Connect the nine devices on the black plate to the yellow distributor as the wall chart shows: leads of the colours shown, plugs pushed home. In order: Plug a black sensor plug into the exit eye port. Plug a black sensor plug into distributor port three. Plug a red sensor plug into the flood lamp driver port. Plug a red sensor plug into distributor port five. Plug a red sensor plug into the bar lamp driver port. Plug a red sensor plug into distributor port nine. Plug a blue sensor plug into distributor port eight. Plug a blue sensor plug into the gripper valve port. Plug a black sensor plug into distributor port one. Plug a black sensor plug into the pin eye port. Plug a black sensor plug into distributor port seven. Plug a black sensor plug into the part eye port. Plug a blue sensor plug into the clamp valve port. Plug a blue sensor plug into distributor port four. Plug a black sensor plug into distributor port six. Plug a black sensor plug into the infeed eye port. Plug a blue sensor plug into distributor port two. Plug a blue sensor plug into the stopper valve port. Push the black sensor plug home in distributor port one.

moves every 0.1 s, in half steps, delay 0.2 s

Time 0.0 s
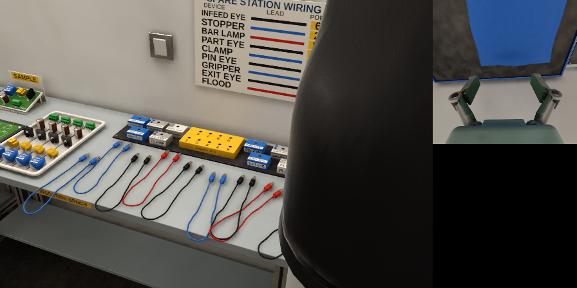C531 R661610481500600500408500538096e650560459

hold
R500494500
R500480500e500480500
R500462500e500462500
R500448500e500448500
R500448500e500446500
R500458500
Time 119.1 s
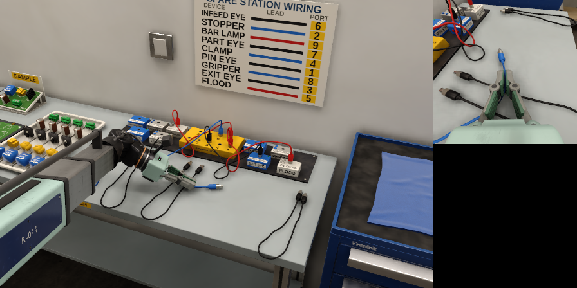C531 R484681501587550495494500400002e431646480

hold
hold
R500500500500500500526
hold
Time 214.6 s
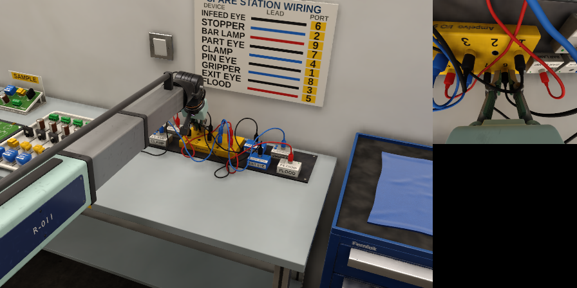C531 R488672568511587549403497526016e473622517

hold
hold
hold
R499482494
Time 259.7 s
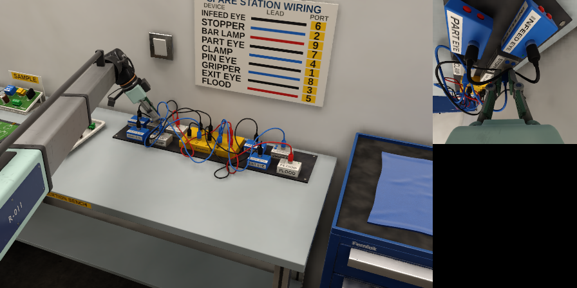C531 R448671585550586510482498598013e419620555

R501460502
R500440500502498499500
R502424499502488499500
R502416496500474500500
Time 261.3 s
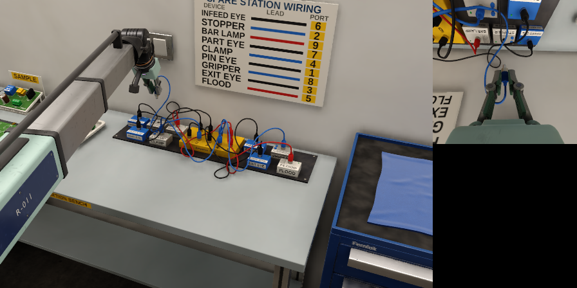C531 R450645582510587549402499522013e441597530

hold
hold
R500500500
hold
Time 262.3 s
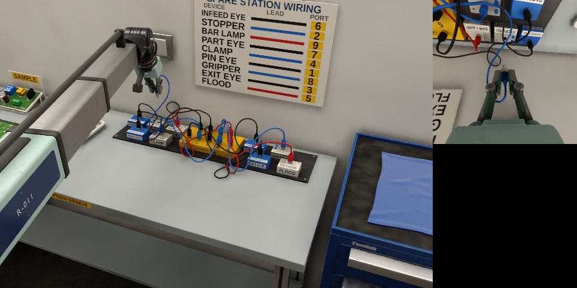C531 R451646584511587549403499523013e441598531

R510564526500516500500
R506572515500512500500
R502578508
R501570502
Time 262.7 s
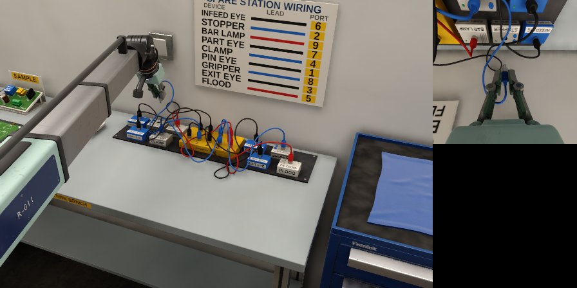C531 R453655588515587547405499531013e441606537

R498562497
R495544491
R491530484
R487518477
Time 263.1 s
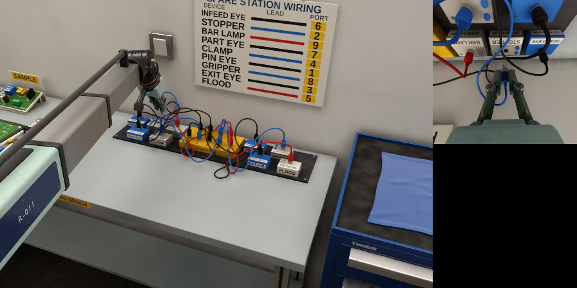C531 R453665588516587547405499532013e440615537

R485510474
R485504474
R487500477
hold
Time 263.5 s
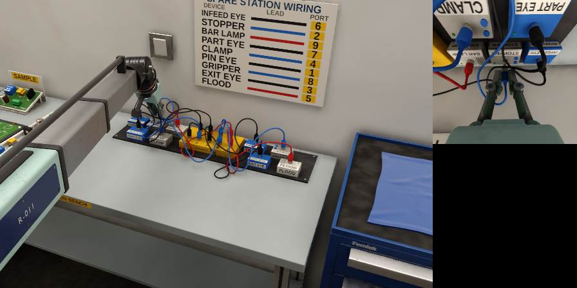C531 R451667585515587547405499532013e438617533

R497498495
R501498502
R502500503
R502500503
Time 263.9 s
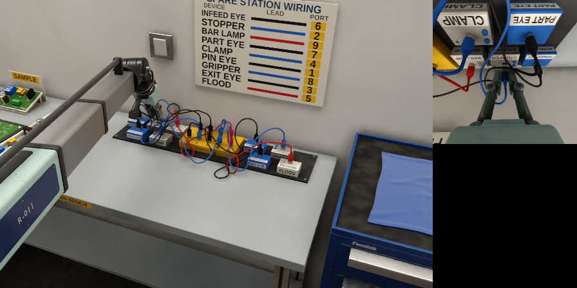C531 R450667583515587547405499532013e437617531

hold
hold
hold
hold
R500506500
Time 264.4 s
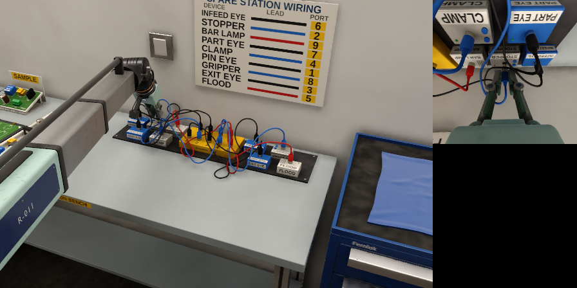C531 R450667583515587547405499532013e438617532

R500512500
R500520500
R500524500
R500526500
R500528500
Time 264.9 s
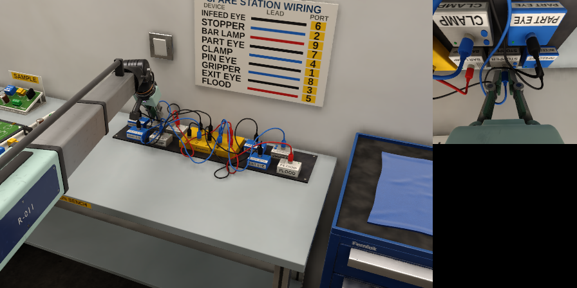C531 R450669583516587547405499532013e438619532

R500528500
R501528502
hold
hold
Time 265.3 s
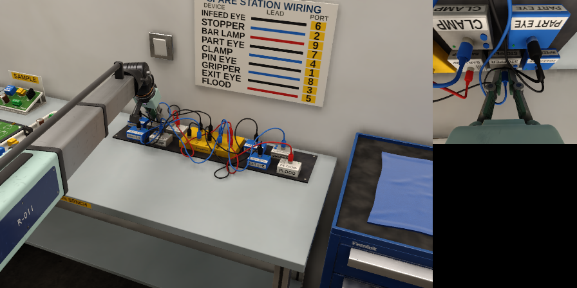C531 R450671583516586548405499532013e438621531

R500510500
R500502500
R500498500
R500494500
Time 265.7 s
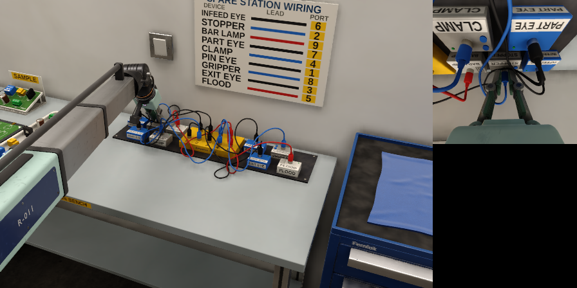C531 R450671583516586548405499532013e438621531

hold
hold
R500500500
R500506500
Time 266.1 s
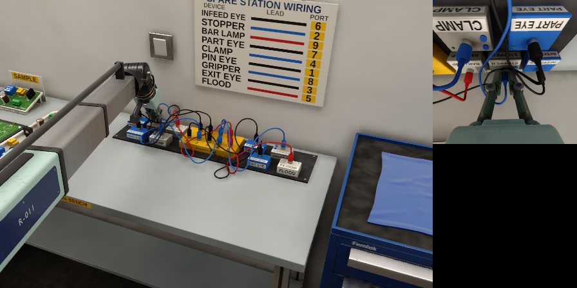C531 R450671583515587547405499532013e438620532

hold
hold
hold
R500506500500500500513
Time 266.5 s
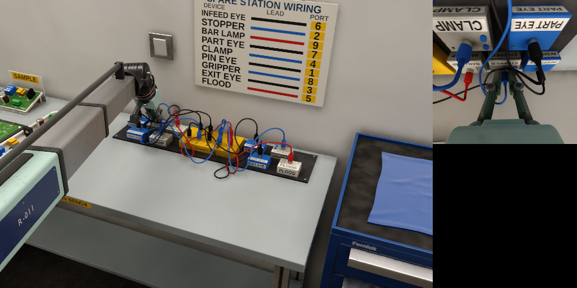C531 R450671583516587547405499532013e438621532

hold
hold
hold
hold
hold
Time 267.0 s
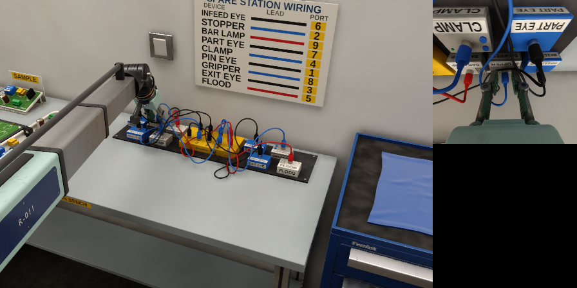C531 R450672583516587548405499532026e438621532

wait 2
R498484497
R497462490
R494426481
R490396471
R491370459
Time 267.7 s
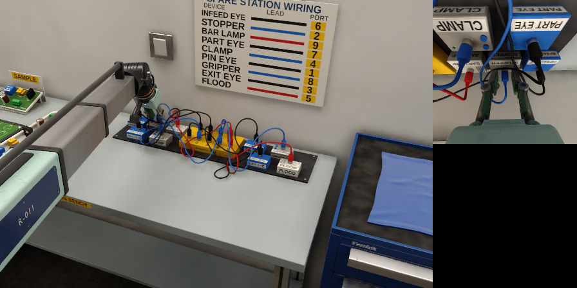C531 R450669583516587547405499532026e437617530

R494362446499502498500
R510380416
R526410388500504500500
R545448364500504500500
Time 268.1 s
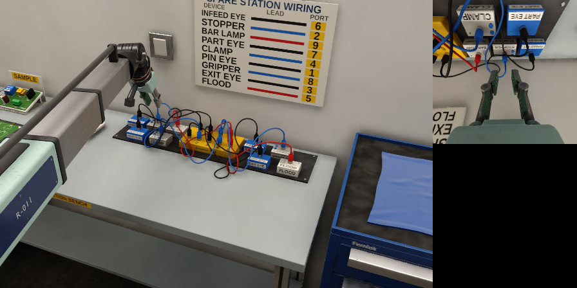C531 R448649576516587547405500533026e436599523

R557476353500504500500
R566492348500506500500
R570500348
R572504347499504498500
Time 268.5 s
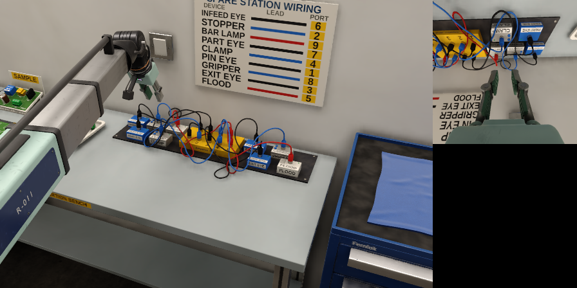C531 R455640555517587547406500535026e442593501

R573504348499504498500
R570504357499504498500
R566504366
R556504388
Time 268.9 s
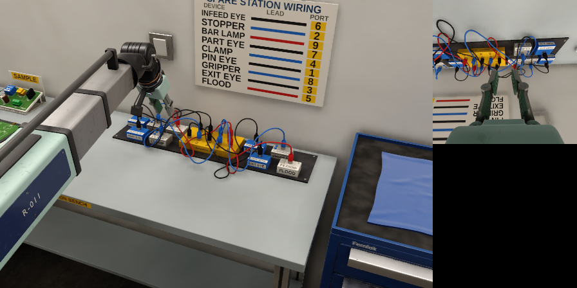C531 R467641531519586547407500537026e451594477

R546502407
R532502436
R520502459500502500500
hold
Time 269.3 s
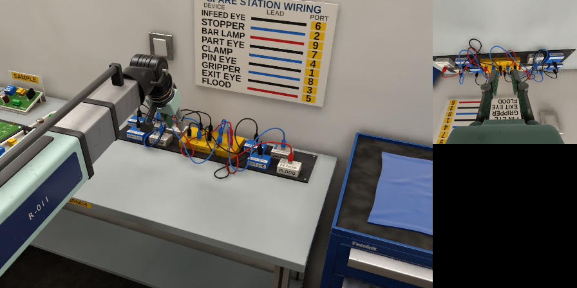C531 R475641513519586546407500537026e456594462

R504500491
hold
hold
hold
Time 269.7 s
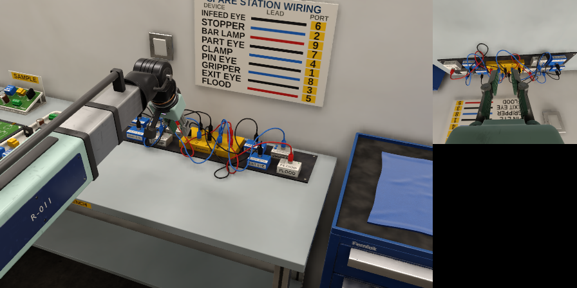C531 R477641509519586546408500538026e457595459

R500500500500500500540
R500500500500500500540
R500500500500500500540
R500500500500500500540
R500500500500500500537
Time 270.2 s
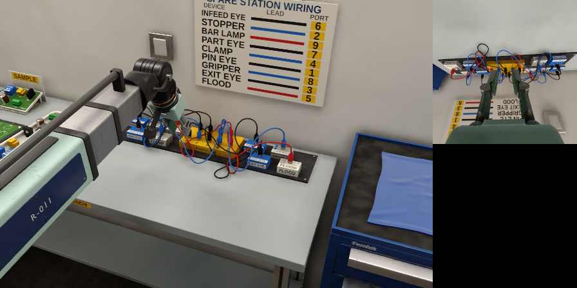C531 R477641509519586546408500538047e457595459

hold
hold
hold
hold
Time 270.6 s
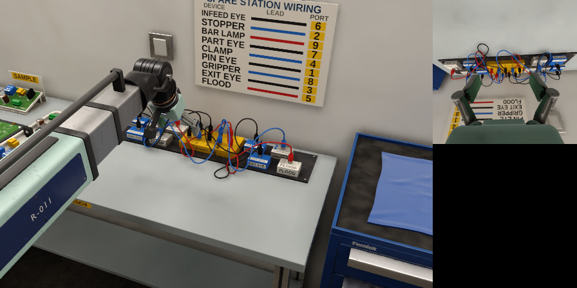C531 R477641509519586546408500538096e457595459

hold
R495502519500500500460
R489504541500502500460
R478506575500504500460
R470508605500508500500
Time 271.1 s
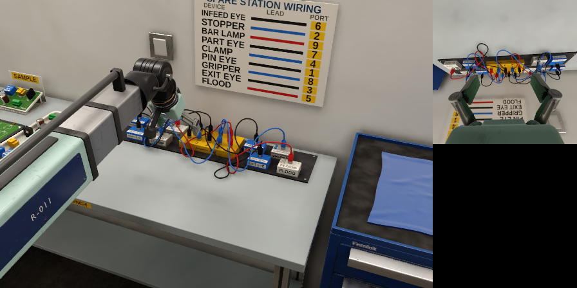C531 R477641511520586546408500538096e457595461

R466516630500510500460
R467526645500512500460
R481546642500512500500
R497560628500510500500
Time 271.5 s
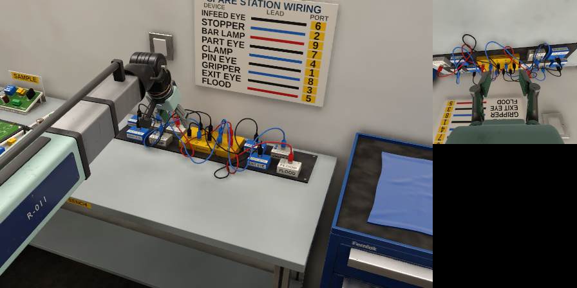C531 R472644529522587545410500543044e453596480

R512568602
R517564575
R518548547
R513532527
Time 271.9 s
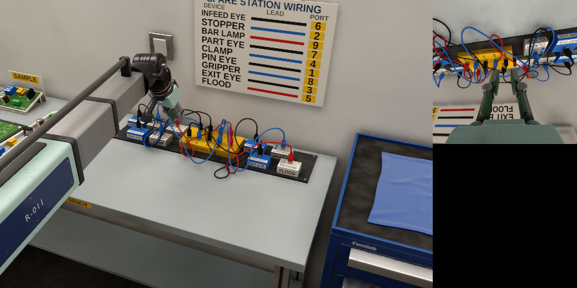C531 R472653548524587544412501547023e453605498

R508516514
R504508507
hold
hold
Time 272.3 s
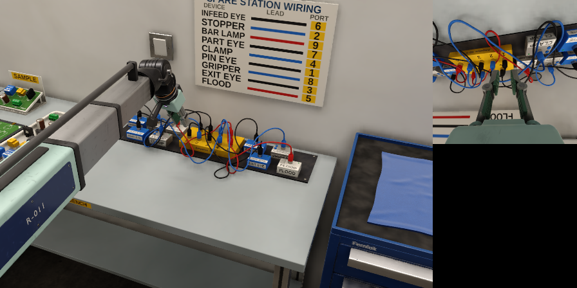C531 R474657551524587544412500547023e454608502

hold
R503512505
R507526512
R510542522
R514552529
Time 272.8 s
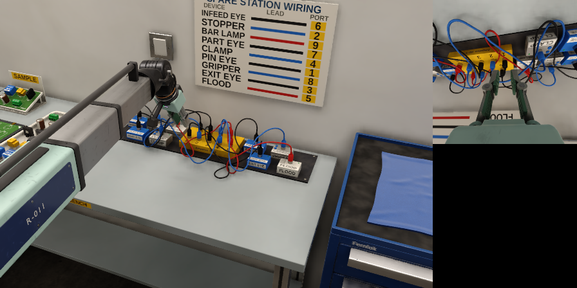C531 R474658551524587544412500547023e455610503

R515554531
R515552526
R512542521
R508530514
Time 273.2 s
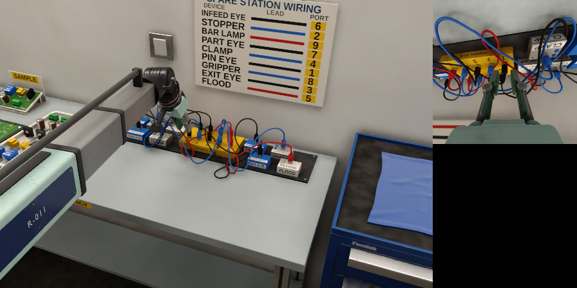C531 R477666556524587544412500547023e457617507

R505518509
R503512505
hold
hold
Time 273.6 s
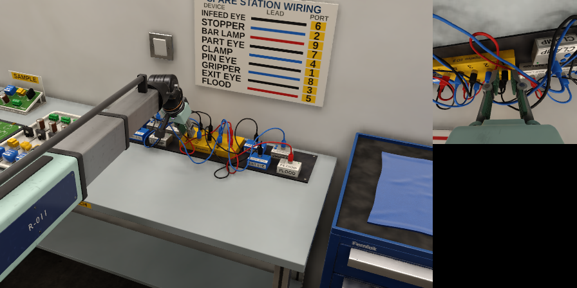C531 R478671558524587544412500547023e458620509

hold
hold
R500500500500500500477
hold
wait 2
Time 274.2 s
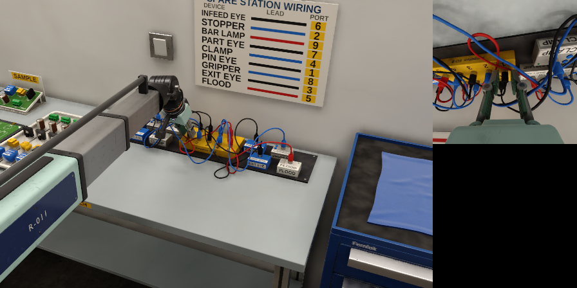C531 R478671558524587544412500547023e458621509

hold
hold
hold
hold
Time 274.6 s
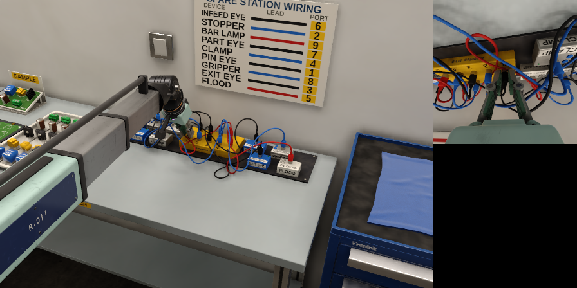C531 R478671558524587544412500547013e458621509

R500508500
R500514500
R500518500
R500520500
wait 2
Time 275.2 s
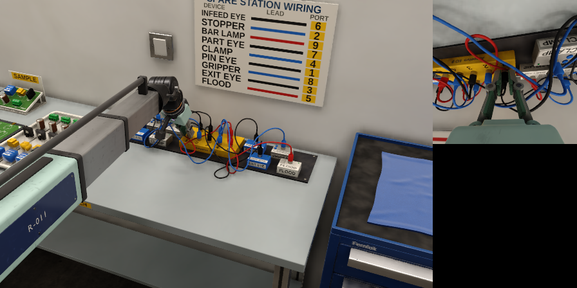C531 R478672558524586545412500547013e458621509

R500512500
R500504500
R501500502
R501496502
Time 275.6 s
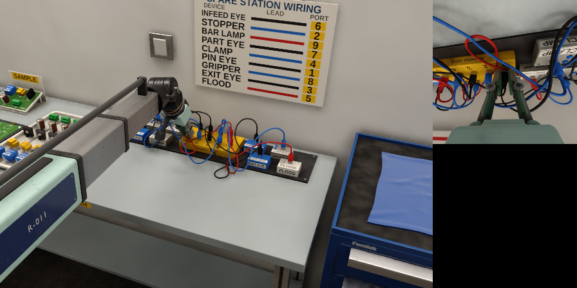C531 R478672558524586545412500547013e458621508

hold
hold
R500502500
R500508500
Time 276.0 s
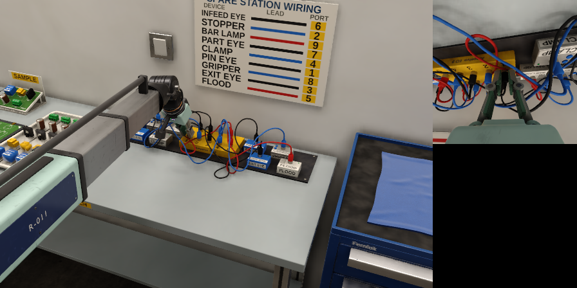C531 R478672558524587544412500547013e458620509

hold
hold
hold
R500512500
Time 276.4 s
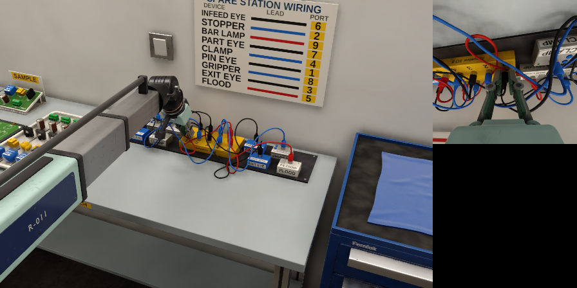C531 R478672558524586545412500547013e458621509

R500516500
R501520502
R501524502
hold
hold
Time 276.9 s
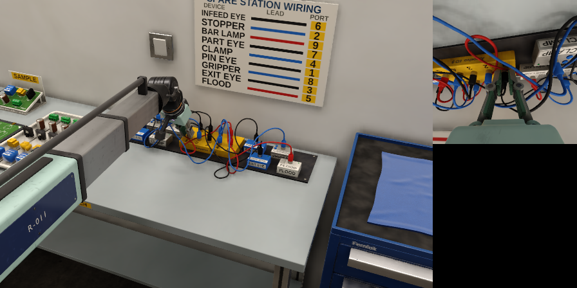C531 R478672558524586546412500547013e458621509

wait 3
R501518502
R501510502
R501506502
R501504502
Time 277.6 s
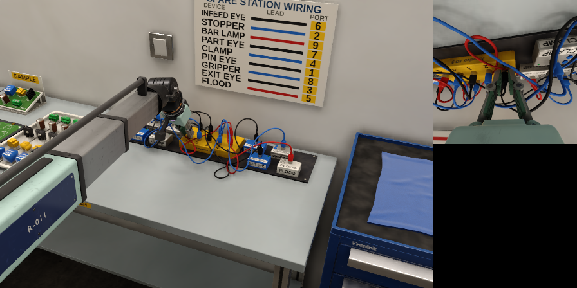C531 R478672558524585546412500547013e458621508

R501502502
hold
hold
R501500502
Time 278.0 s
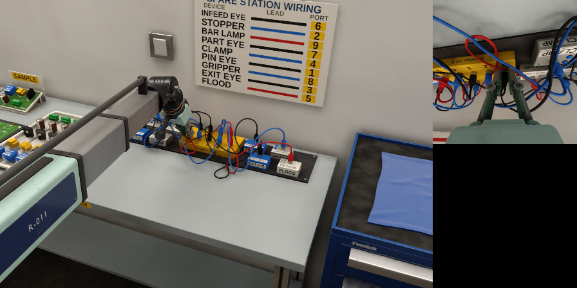C531 R478672558524586544412500547013e458621509

R501498502
R501496502
hold
R500494500
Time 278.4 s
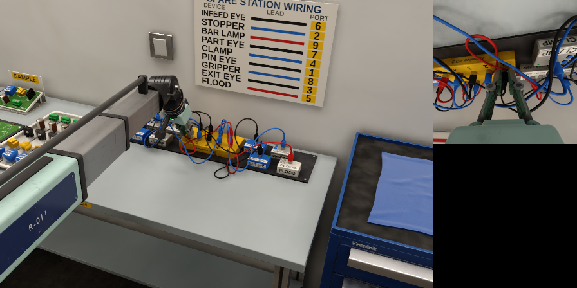C531 R478672558524587544412500547013e458620509

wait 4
R500498500
R500502500
R500506500
R500508500
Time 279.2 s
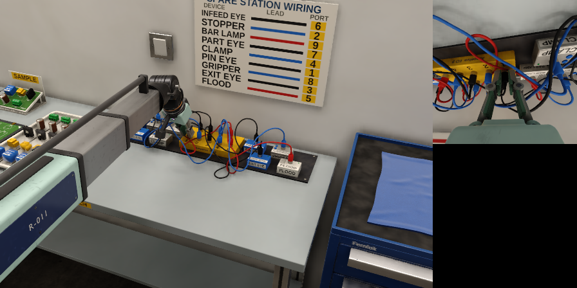C531 R478671558523587544412500547013e458620509

hold
hold
hold
R501508502498500501510
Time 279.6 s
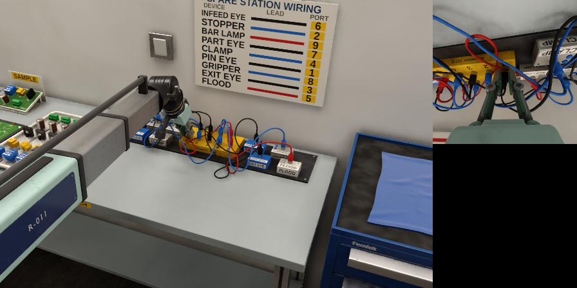C531 R478672558524586544412500547013e458621509

hold
hold
hold
R499500498
hold
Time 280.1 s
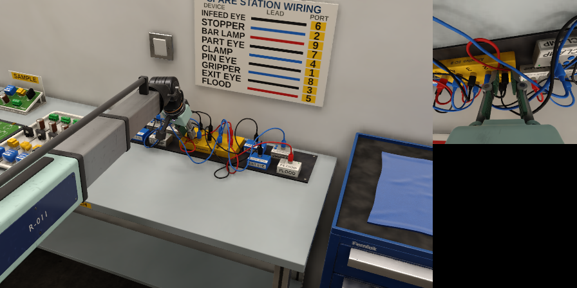C531 R478672558524587544412500547023e458621509

hold
R495486491
R491468484
R483440470
R479418459
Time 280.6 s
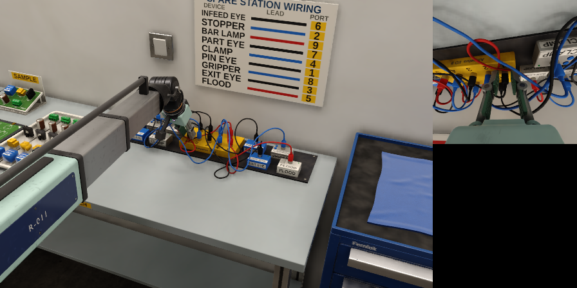C531 R478672558523587544412500547023e458620508

R472398447
R471386436500498500500
R476390417500494500500
R488406398500492500500
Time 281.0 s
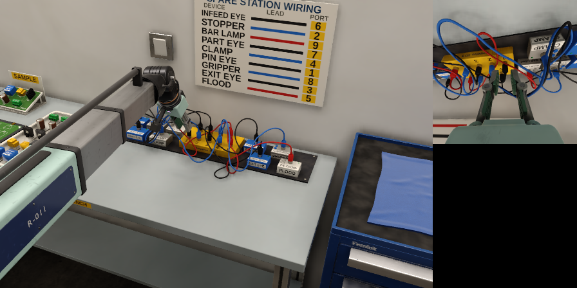C531 R474659551523587544412500547023e454607501

R503434379500490500500
R515458368500488500500
R521478366500490500500
R525486373500492500500
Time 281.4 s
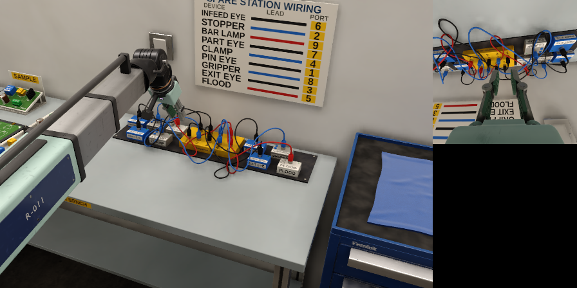C531 R472644535522587545410500543023e454596483

R521492391500494500500
R519494411
R512496440
R508498461
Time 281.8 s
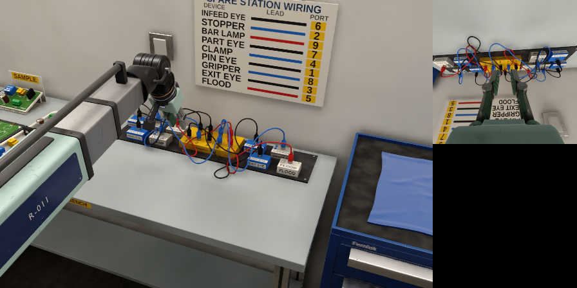C531 R476642515519587546408500539023e457595464

hold
R502500492
hold
hold
